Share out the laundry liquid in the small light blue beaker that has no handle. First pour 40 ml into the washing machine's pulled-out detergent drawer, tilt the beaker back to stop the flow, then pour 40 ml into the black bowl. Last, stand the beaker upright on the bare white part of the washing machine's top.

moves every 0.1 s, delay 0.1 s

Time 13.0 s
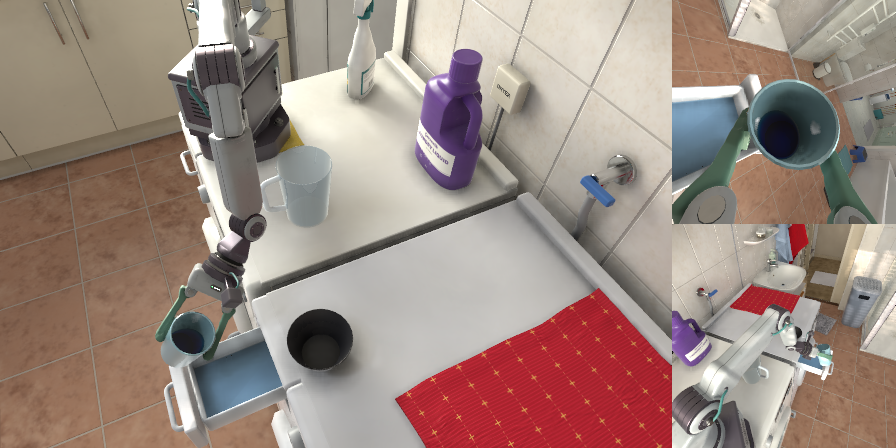C551 R434690339454557432414453518066

hold
hold
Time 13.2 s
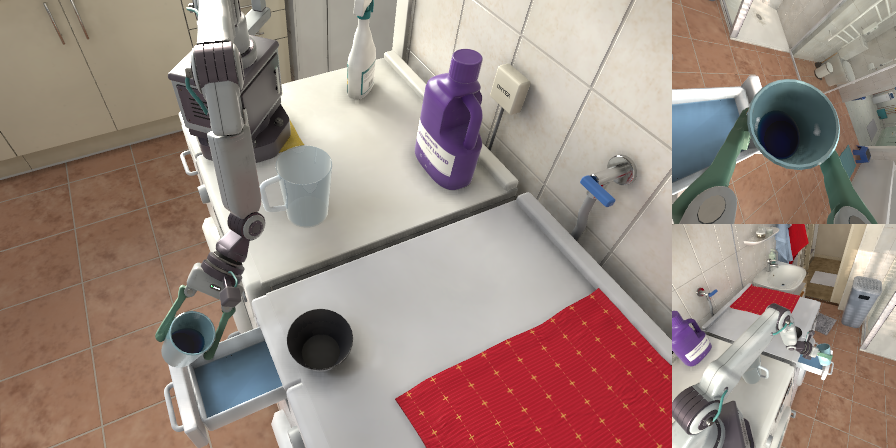C551 R434690339454557432414453518066

R500500500
hold
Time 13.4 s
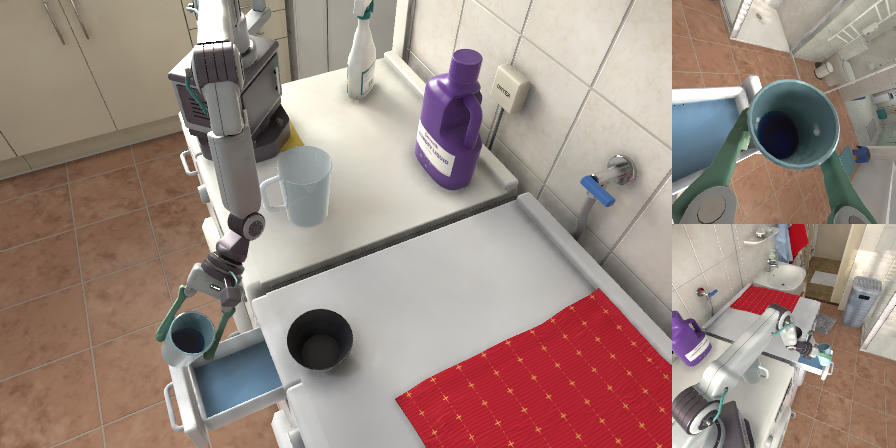C551 R434690339454557432414453518066

hold
hold
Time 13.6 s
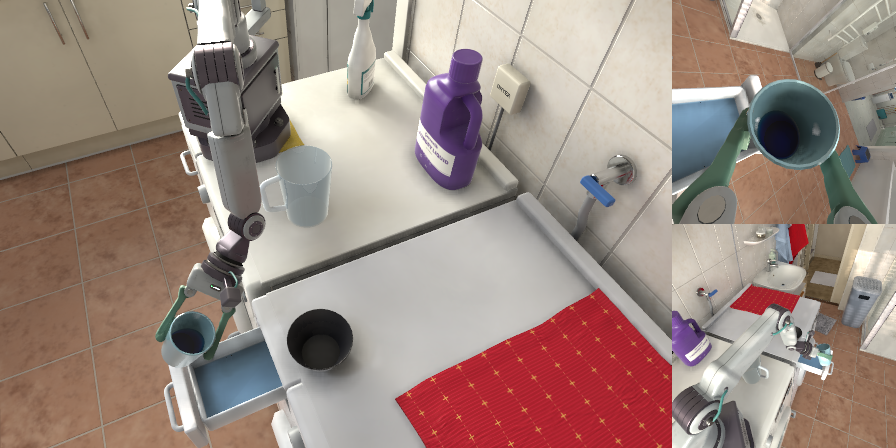C551 R434690339454557432414453518066

hold
hold
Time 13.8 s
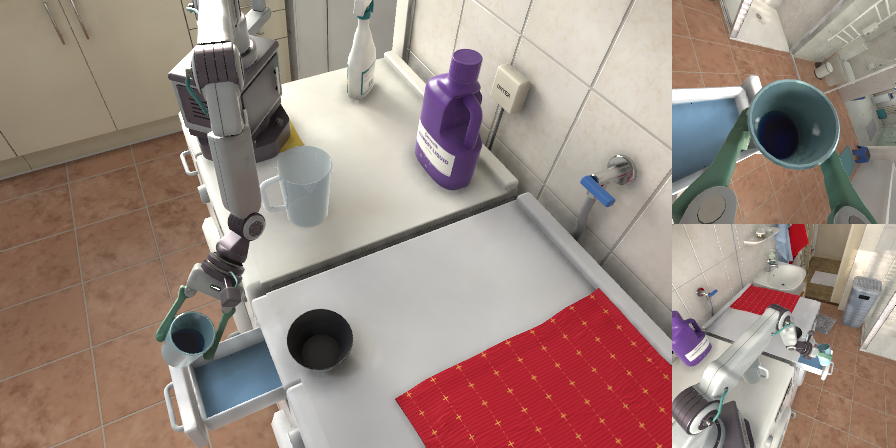C551 R434690339454557432414453518066

hold
hold
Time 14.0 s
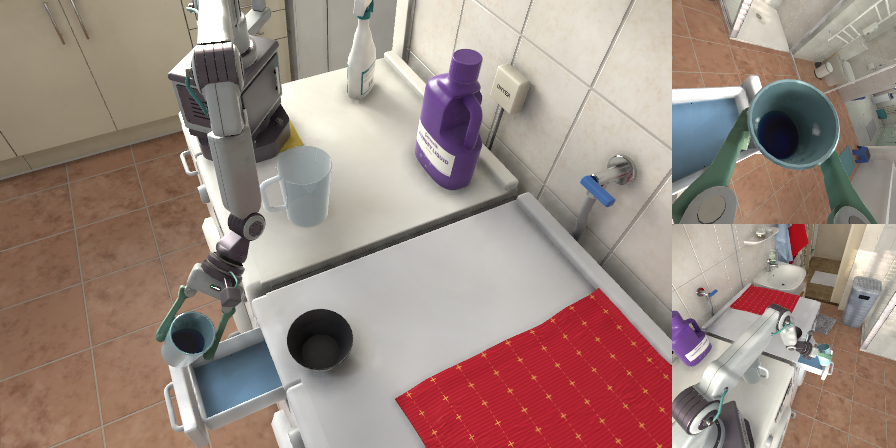C551 R434690339454557432414453518066

hold
R502497500
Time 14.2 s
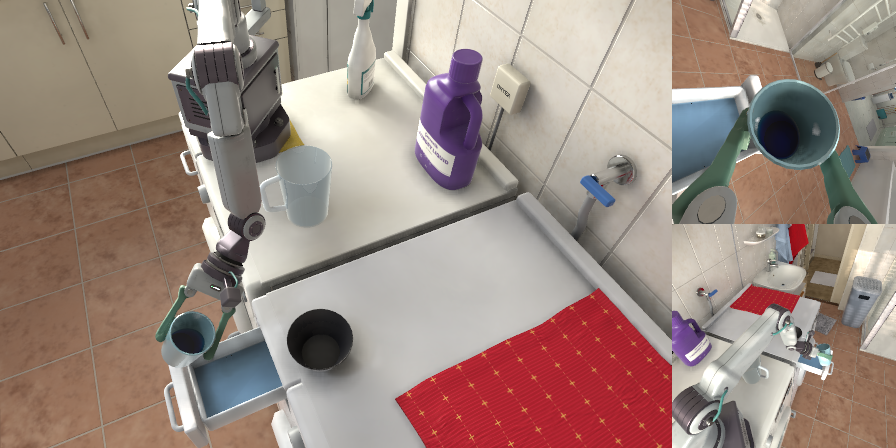C551 R434690339454557432414453518066

R505494501500500502500
R514486502501501505500
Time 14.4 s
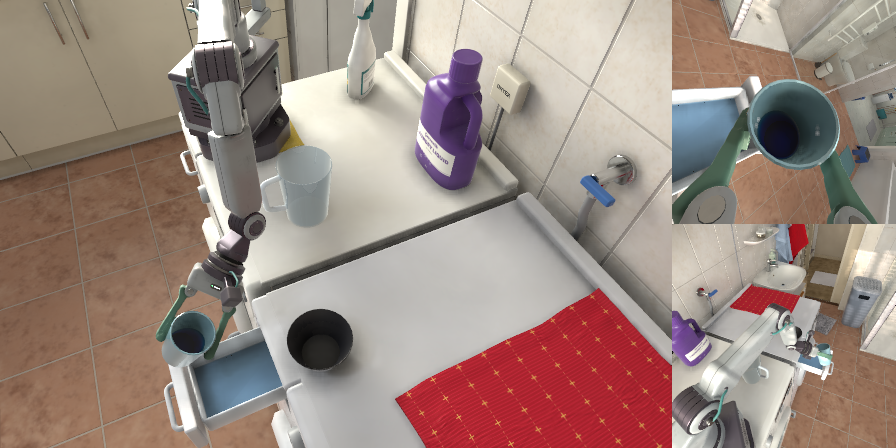C551 R435689339454557432414452518066

R523478503501501508500
R530474504502501511500
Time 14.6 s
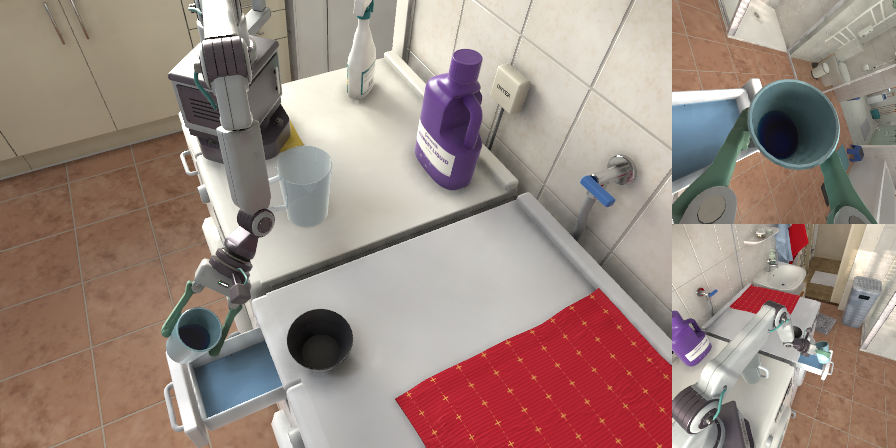C551 R440684339450555433417447518066

R535475505503502513500
R538480505503502514500
